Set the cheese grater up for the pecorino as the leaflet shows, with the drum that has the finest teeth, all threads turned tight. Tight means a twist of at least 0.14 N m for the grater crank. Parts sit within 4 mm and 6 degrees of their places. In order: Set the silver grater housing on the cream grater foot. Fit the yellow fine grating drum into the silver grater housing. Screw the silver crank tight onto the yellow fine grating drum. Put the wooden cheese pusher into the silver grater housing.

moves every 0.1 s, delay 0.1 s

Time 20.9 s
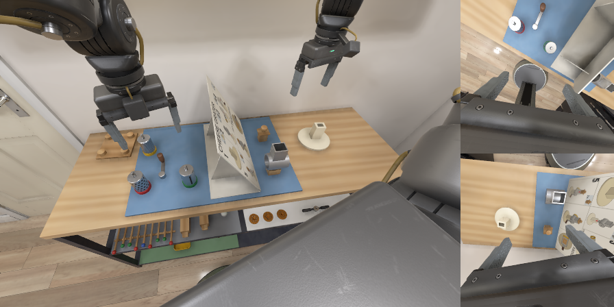C550 R559569374500600500410500456110e597487325 L454569323500600500590500545110e429472265

hold
B500500496
B500500486
B500500472
R502500499 B500500458
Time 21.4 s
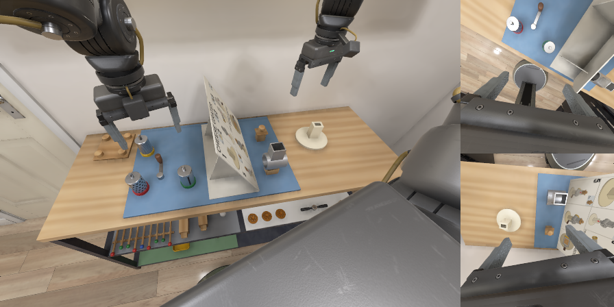C550 R559569374500600500410500456110e596487326 L454569323500600500590500544110e429472264

L503500500 B500500446
R503500499 B500500435
L502499500 B500500428
L501499500 B500500425
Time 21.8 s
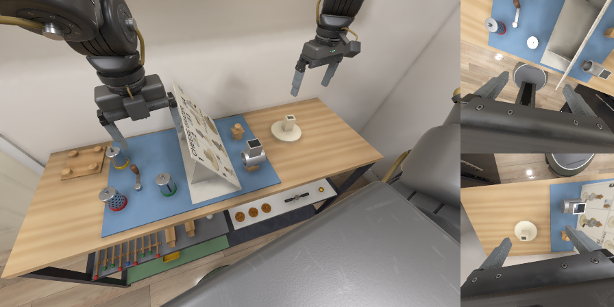C550 R559569374500600500410500456110e594487327 L454569323500600500590500544110e428472263

R501500499 B500500424
B500500424
B500500428
R499499500 B500500434
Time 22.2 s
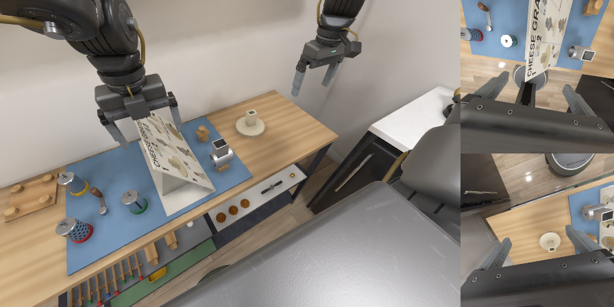C550 R559569374500600500410500456110e595487327 L454569323500600500590500544110e428472263

B500500444
B500500456
L498500499 B500500469
R497499500 L497500499 B500500483
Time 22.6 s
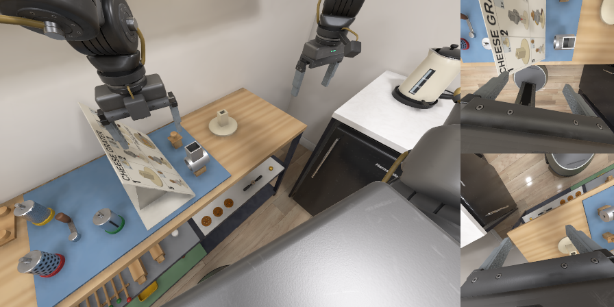C550 R559569374500600500410500456110e596487326 L454569323500600500590500544110e428472264

hold
R497500500
R498500500
hold
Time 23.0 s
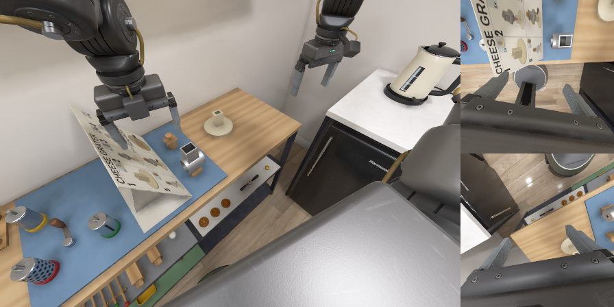C550 R559569374500600500410500456110e597487325 L454569323500600500590500545110e429472265

hold
hold
L497503483501488496500
L494507467502476492500
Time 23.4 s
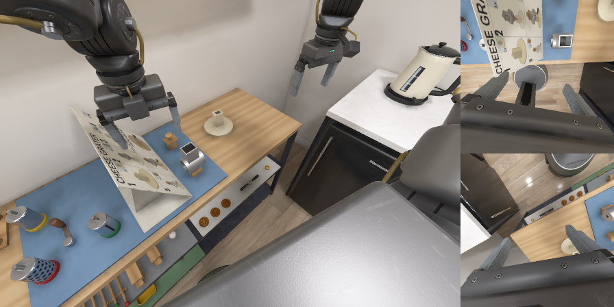C550 R559569374500600500410500456110e597487325 L454569323500600500589500545110e429472265

L492508456503469490500
L491508454503468490500
L492508455502468490500e455498472
L494507460502470490500
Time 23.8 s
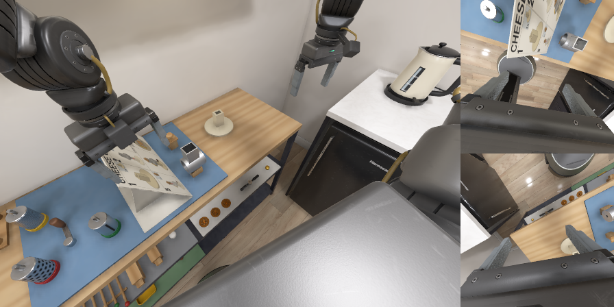C550 R559569374500600500410500456110e597487325 L451572306512599507563487577110e411470257

L497505474501480494500
L499502489500491497500
hold
hold
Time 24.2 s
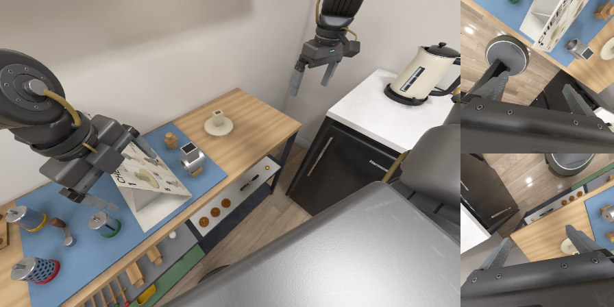C550 R559569374500600500410500456110e597487325 L450574297517598512542482589110e401470250

L500500500
hold
R502499499
R505499500501500500500
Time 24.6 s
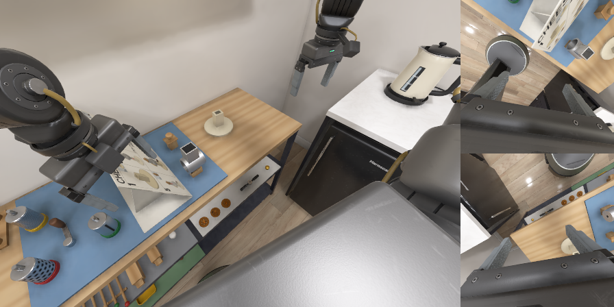C550 R559569374500600500410500456110e597487325 L450574297517598511543482589110e400470250

R510499500502499501500
R515499500
R519498499502498502500
R522499499503498502500e520503487
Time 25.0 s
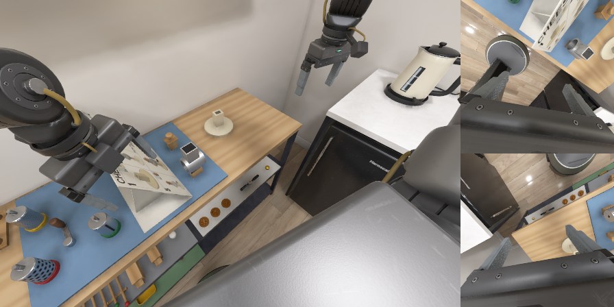C550 R563569374499600502411500455110e600487323 L450574297517598511543482589110e400470250

R524500498504498502500e523505484
R527502497504497502500e526508483
R528504496504496503500e528512483
R529506495503495504500e530515482
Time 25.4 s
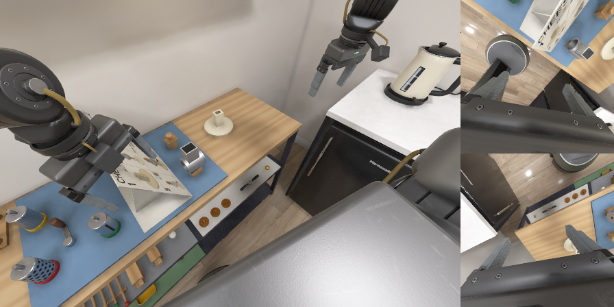C550 R573569373495600507413499451110e609490318 L450574297517598511543482589110e400470250

R528510493503494504500e532519481
R526514492504493504500e532523481
R522518491504491505500e532528482
R518522491504490505500e531533484
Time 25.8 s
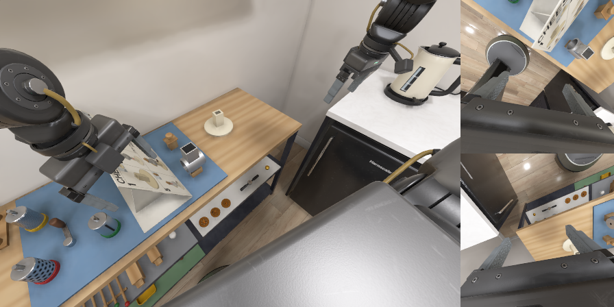C550 R583573370489599511417497444110e621497310 L450574297517598511543482589110e400470250

R512525492505488506500e528537487
R505528492505486506500e525540490
R496530493505484506500e522544494
R488531494506482506500e517546499
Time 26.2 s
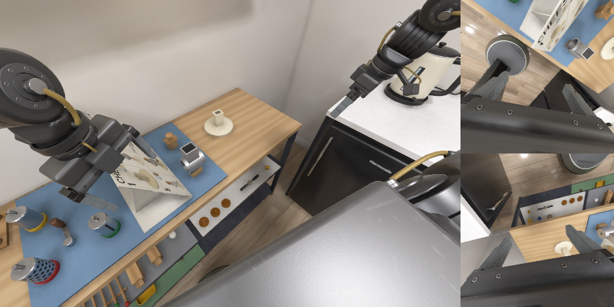C550 R587583367478596515429494430110e633511305 L450574297517598511543482589110e400470250

R479532496507480506500e512549504
R470531498508477505500e507547509
R462528499508475505500e502547515
R455523500510473505500e495544520
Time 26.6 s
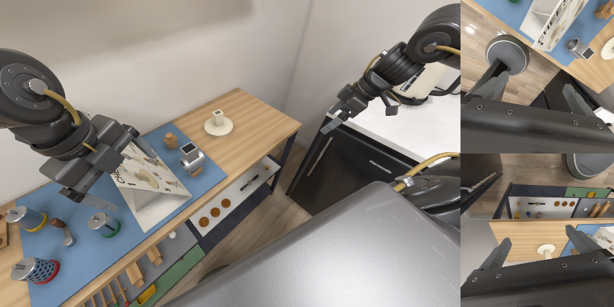C550 R578595366466593516452497412110e638530306 L450574297517598511543482589110e400470250

R448519501511472504500
R443514501513470503500e485538528
R440509500514469502500e479532533
R437503500516468501500e475523534
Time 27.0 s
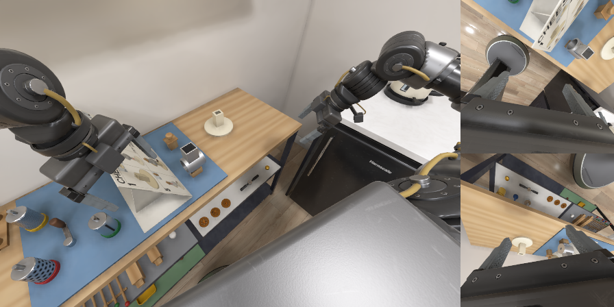C550 R558603366456589514489510401110e635547315 L450574297517598511543482589110e400471250

R433499498516468501500e468518539
R429496495516468500500e462511542
R427495491515469500500e454505545
R427495487514469499500e450497544
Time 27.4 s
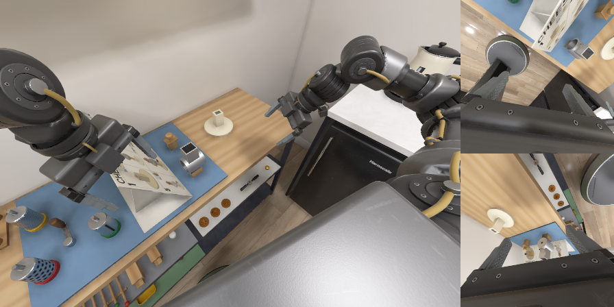C550 R532602365450585512531531410110e623554330 L450574297517598511543482589110e400470250

R429493483513470497500e444491543
R434492481513471496500e441483540
R442491480514473494500e442475534
R450491481515474493500e445469527
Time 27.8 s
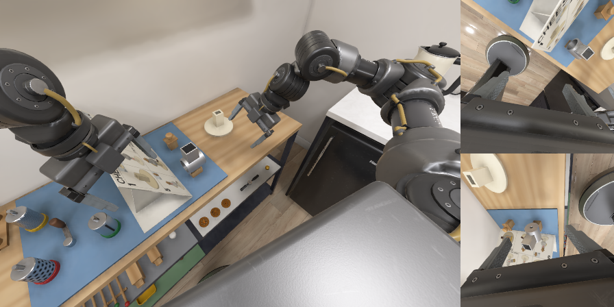C550 R505600359450586507564543436110e602551346 L450574297517598511543483589110e400470250

R458490483515476492500e447465521
R465491485516478491500e448462515
R472491488516480491500e452461509
R478492491516481491500e456462504
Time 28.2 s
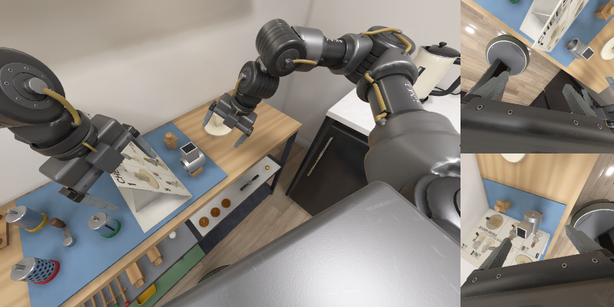C550 R489596353457590511584544470110e580538355 L450574297517598511543482589110e400470250

R483492494515483490500e461463501
R487493497514486491500e464464497
R490493499512488492500e468467494
R493493500511490492500e474471494
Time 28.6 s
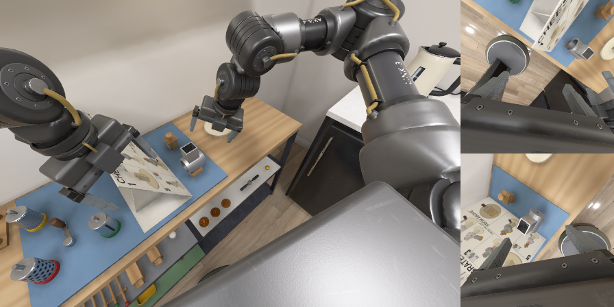C550 R483594351465592520593536497110e565524356 L450574297517598511543482589110e401470250

R496494501510492493500e479476494
R497495501509493494500e482480494
R498496501507495496500e486484494
R499497501505496497500e490488495
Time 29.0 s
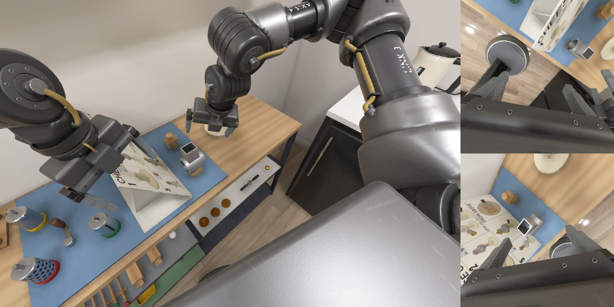C550 R481592351471591529596527512110e556514354 L450574297517598511543482589110e400470250

R500498501
R500499501501499499500
hold
hold
hold
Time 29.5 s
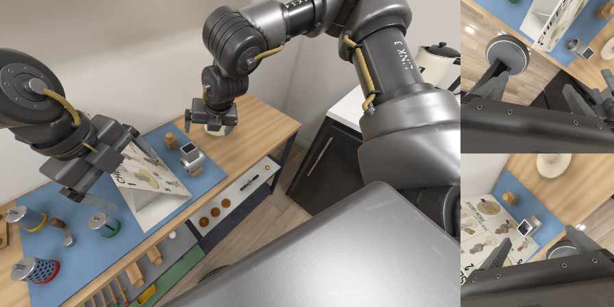C550 R481591351472591531596524516110e553511352 L450574297517598511543482589110e400470250

R486511495507485496473e481495497
R474522491513470493500e465500497
R468529490517463490500
R471527492516467491500
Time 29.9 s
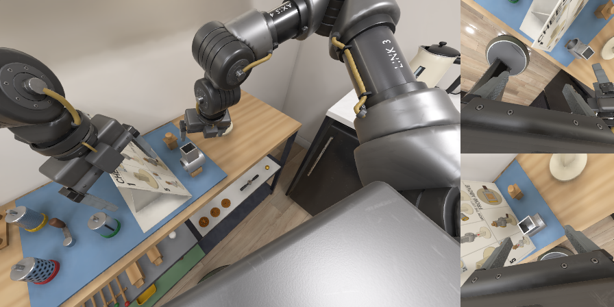C550 R474596349470589534590515541099e546510352 L450574297517598511543482589110e400470250

R480520495512476493500
R490511497507486496500
R497504498503494499500
hold
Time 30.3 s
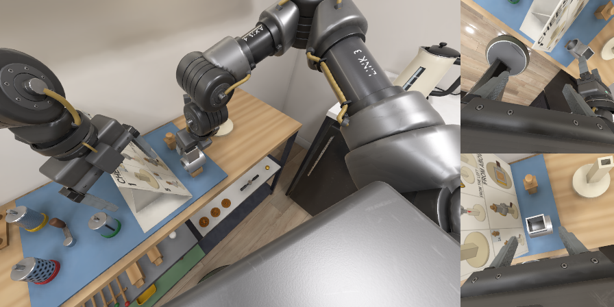C550 R467603347467587537575500566083e535515352 L450574297517598511543482589110e401470250

hold
R500500500500500500500
R500500501
hold
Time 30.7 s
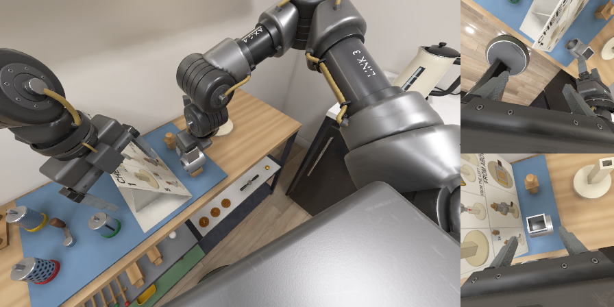C550 R467603347467587537574500567083e535516352 L450574297517598511543482589110e401470250

hold
hold
R495514505
R490529512
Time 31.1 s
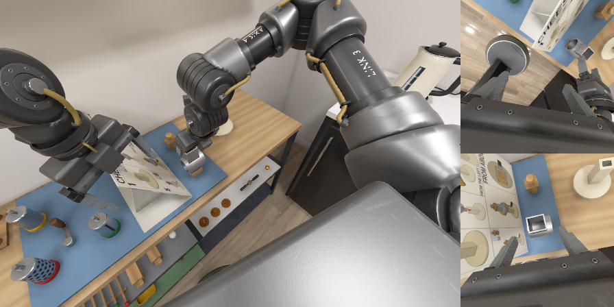C550 R467604348467587537574500567083e535516352 L450574297517598511543482589110e400470250

R487538515
R487535516
R489527512
R493518507e497514502
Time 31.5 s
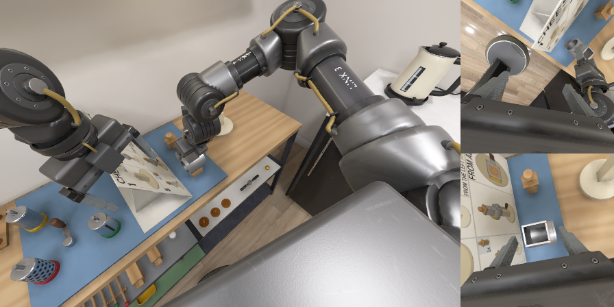C550 R463617353467587537574500567083e533527355 L450574297517598511543482589110e401470249

R496510503e496506500
R498505502
R499502501
hold
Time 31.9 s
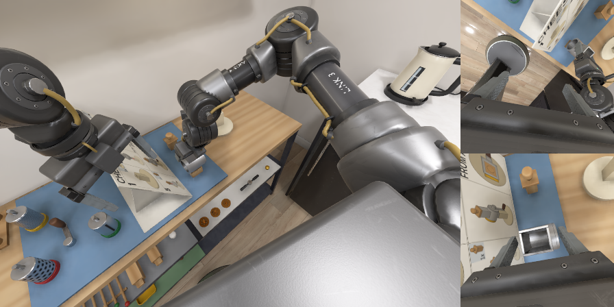C550 R461621355467587537574500567083e531531355 L450574297517598511543482589110e400470250

hold
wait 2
R500500500500500500460
R500500500500500500460
R500500500500500500460
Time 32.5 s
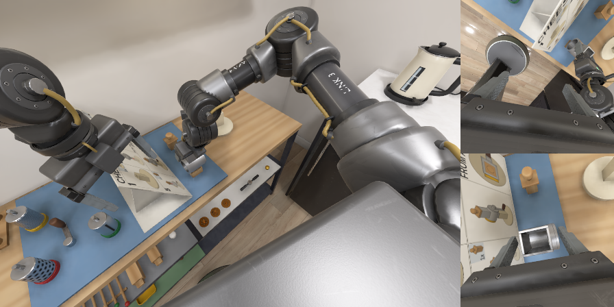C550 R461621355467587537574500567078e531531355 L450574297517598511543482589110e400470250

R500500500500500500460
R500500499500500500460
R500500500500500500490
R500500500500500500490
R500500500500500500490
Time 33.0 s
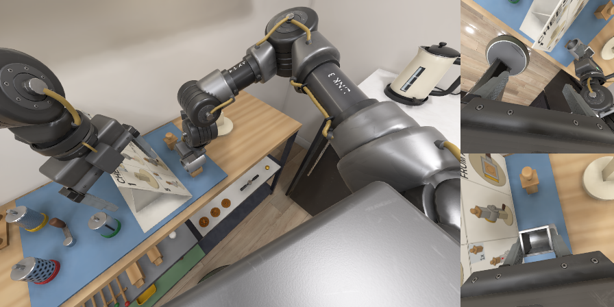C550 R461621355467587537574500567048e531531355 L450574297517598511543482589110e400470250

R500493500
R500480500
R501468503
R503464507
R509468518501501500500
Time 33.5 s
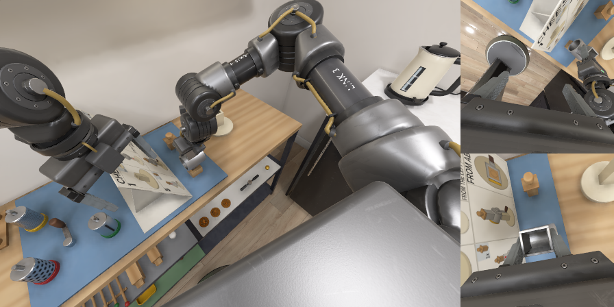C550 R461615355467587537574500567048e532527354 L450574297517598511543483589110e401470249

R515475535501503500500
R520481548500504501500
R521483553500505501500
R522482553501505500500e530494501
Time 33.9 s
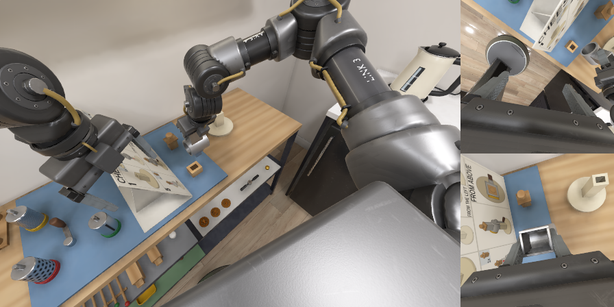C550 R466605367468587538576500565048e543522356 L450574297517598511543482589110e401470250

R521481552501505500500e524494500
R521481550501504500500e521496500
R521482552501505500500e518495499
R521483550501505500500
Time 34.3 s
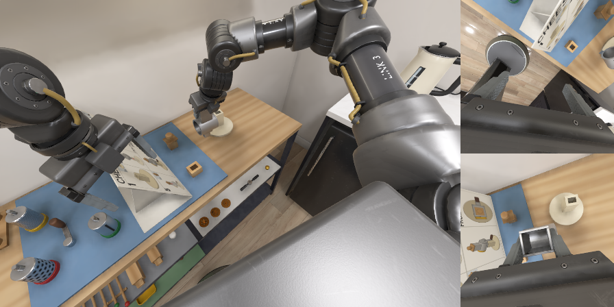C550 R474599387470587540580500560048e553520356 L450574297517598511543482589110e400470250

R519484546500504501500
R515487535500503500500
R510491522501502500500
R505494511
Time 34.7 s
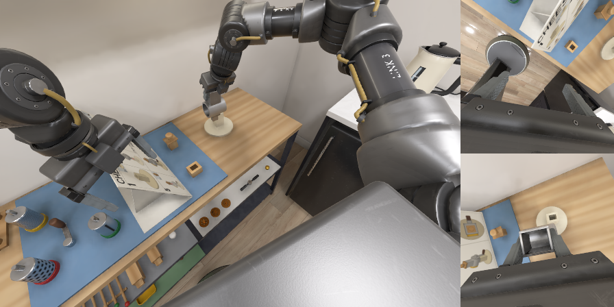C550 R481593405472587541583501555048e557519355 L450574297517598511543483589110e400470249

hold
R500498500
hold
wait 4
R500498499
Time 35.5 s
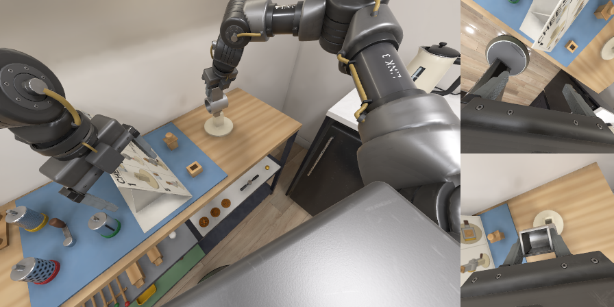C550 R483592408472586542584500555048e557519355 L450574297517598511543482589110e400470250

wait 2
R500500511
R500503523
R500505532
R500506532
R500505529500500500500
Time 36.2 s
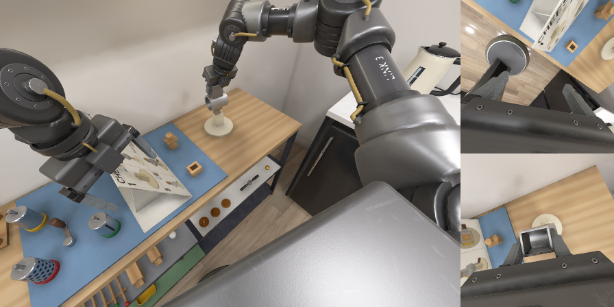C550 R483594415472586542584500555048e554521356 L450574297517598511543482589110e400470250

R500506523
R501509514
R500512506
R501512501500501500500
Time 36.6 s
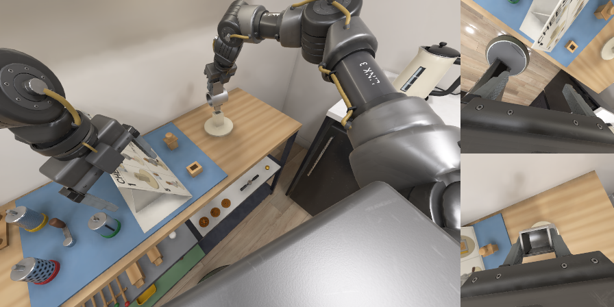C550 R482597425472587542584500555048e548525357 L450574297517598511543482589110e400470250

R500508500
R500506499
R500505499
R500503499
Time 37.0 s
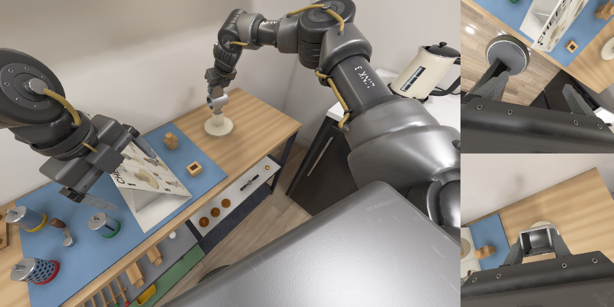C550 R483601426473587542584500554048e548528357 L450574297517598511543482589110e400470250

hold
hold
hold
hold
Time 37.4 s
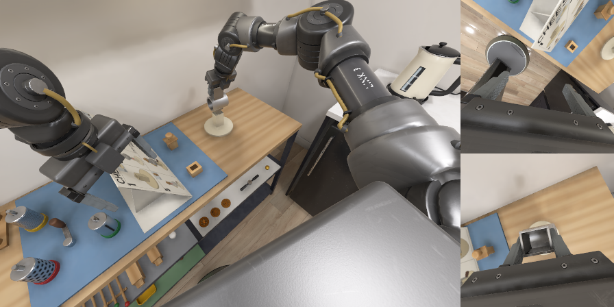C550 R483602426473587542584500554048e548529357 L450574297517598511543482589110e400470250

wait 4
R500506499
R500513499
R500516498
R500512499
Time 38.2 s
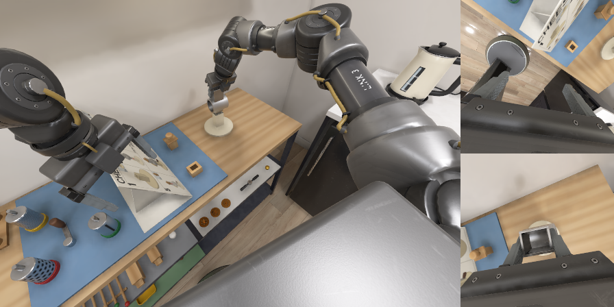C550 R483606426473587542584500554048e547530358 L450574297517598511543482589110e400470250

R500505499
R500501499
hold
hold
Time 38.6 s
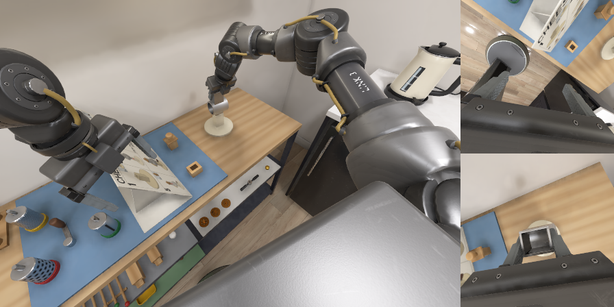C550 R483608426473586542584500554048e547532358 L450574297517598511543482589110e400470250

hold
R499501499499500500526
hold
hold
R501500500
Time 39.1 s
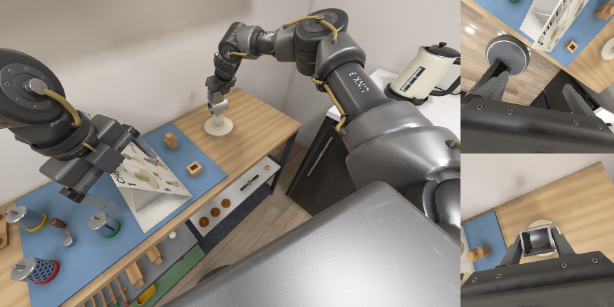C550 R482608425473587542584500554063e547532358 L450574297517598511543482589110e400470250

hold
hold
R502493497 L500491500e497499496
R506480490 L500475500e492497487
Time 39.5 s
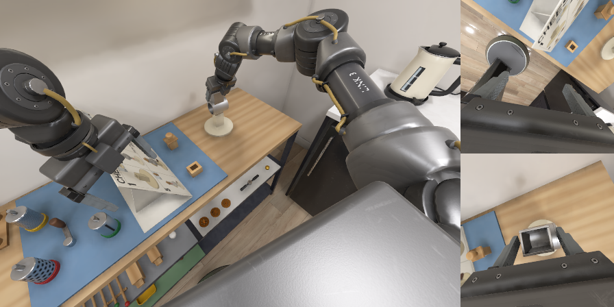C550 R483608425473587542584500554074e547532358 L450574297517598511543482589110e400470250

R510467485 L500460500e493493479
R512460481 L500454499e498489474
R513457482500503500511e518470493 L501464498
R514452484500508500500e514466490 L501480499
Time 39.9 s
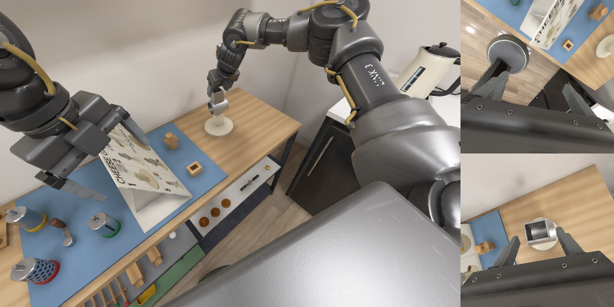C550 R486598421473587542584500554074e554525357 L450561298517598511543482589110e398468243

R515447486500513500500
R516445486500515499500
R513453488500513499500
R507474493
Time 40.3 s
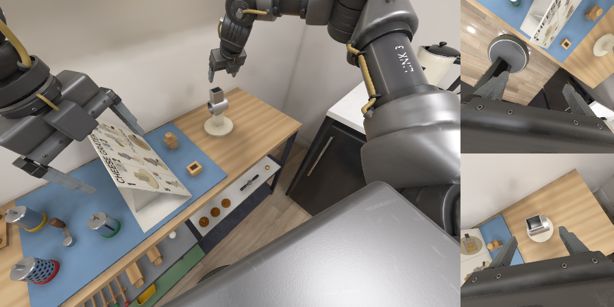C550 R492578415479586546591500542085e559512353 L450556297517598511543483589110e399466240

hold
hold
hold
hold
